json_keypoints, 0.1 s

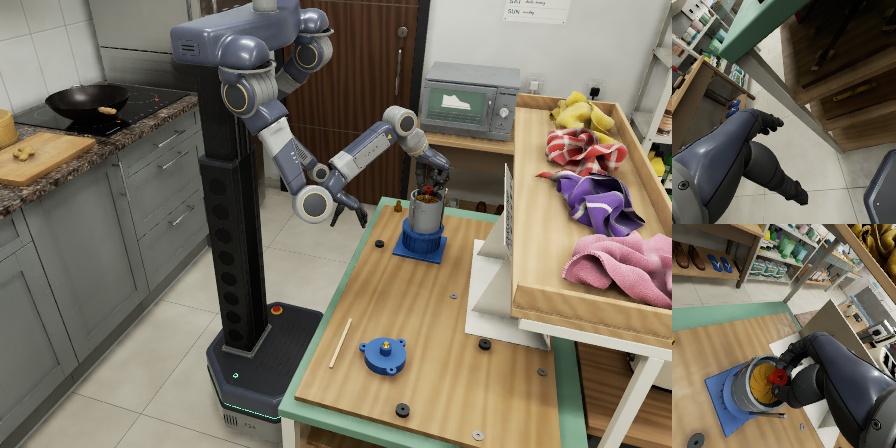R 496 12 1019, 0 0 -100, 83 56 0, 20, tips 14 28 125, 23 63 125, 6 62 125, -10 42 56, -22 42 51. L 191 289 669, 0 0 -100, -96 -29 0, 96, tips 15 12 123, 21 -106 124, 4 -106 125, -13 -107 122, -28 -104 102. Base. Camera 614 -1227 1655, -25 81 -53, 95 31 2
{"right": {"points": [496.6, 12.3, 1138.6, 479.8, 1.0, 1018.7, 512.9, 23.1, 1018.6], "thumb": [14.1, 28.1, 125.2], "index": [23.4, 63.5, 125.4], "middle": [6.0, 62.3, 125.2], "ring": [-10.5, 42.1, 56.0], "little": [-22.0, 42.2, 51.2]}, "left": {"points": [190.7, 289.0, 788.7, 135.2, 271.8, 668.8, 246.0, 305.9, 668.7], "thumb": [15.0, 12.0, 123.1], "index": [21.1, -105.7, 124.2], "middle": [4.0, -106.2, 125.3], "ring": [-12.6, -106.9, 121.5], "little": [-28.2, -104.4, 102.2]}, "base": [0.0, 0.0, 0.000]}

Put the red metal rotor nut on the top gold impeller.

{"right": {"points": [495.9, 12.7, 1136.0, 485.2, 5.4, 1016.1, 506.0, 19.3, 1016.0], "thumb": [15.5, 38.7, 122.3], "index": [22.6, 58.1, 123.9], "middle": [5.8, 58.8, 124.3], "ring": [-10.2, 42.0, 56.1], "little": [-21.3, 41.4, 51.7]}, "left": {"points": [190.7, 289.2, 788.6, 135.3, 271.9, 668.6, 246.1, 306.1, 668.6]}}
